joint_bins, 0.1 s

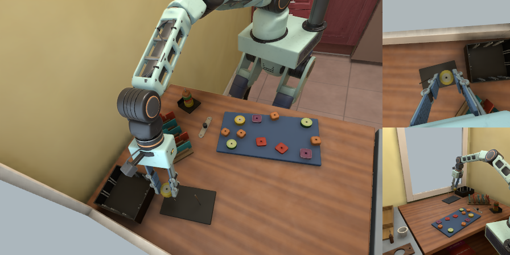R joints 7 63 38 48 -31 61 -10, 762 124 122, 25 14 -96, 49 -87 0, 39. Torso joints 307. Base. Camera 794 404 689, -32 -51 -80, -67 72 -19

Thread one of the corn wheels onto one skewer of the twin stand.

128 130 127 131 128 123 129 64 128 128 128 128
